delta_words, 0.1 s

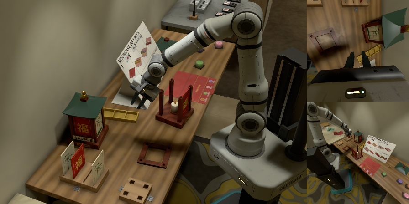R -63 1010 1251, -39 91 10, -82 -40 41, 22. Base. Camera 1242, 0 62 78, 100 -1 0

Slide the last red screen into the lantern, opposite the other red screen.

R left 44 down 5 near 35 tipnear 2 ccw 1 B500500500
